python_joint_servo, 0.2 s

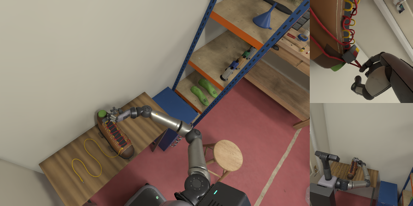R joints 56 55 126 90 151 31 12, 628 -116 240, 93 36 0, -36 93 1, 5, tips 14 27 90, 15 52 92, 5 36 62, -8 34 55. Torso joints 782. Base. Camera 251 88 1043, 27 -46 -84, -68 -71 17
arm.servo_j([0.972, 0.965, 2.206, 1.563, 2.631, 0.548, 0.216])
arm.gripper.move(0.005)
arm.move_thumb(0.014, 0.027, 0.090)
arm.move_index(0.015, 0.052, 0.092)
arm.move_middle(0.005, 0.036, 0.062)
arm.move_ring(-0.008, 0.034, 0.055)
torso.move(0.782)
base.move(0.000, 0.000, 0.000)

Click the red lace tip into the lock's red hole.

arm.servo_j([0.959, 0.964, 2.210, 1.559, 2.633, 0.551, 0.203])
arm.gripper.move(0.004)
arm.move_index(0.014, 0.051, 0.091)
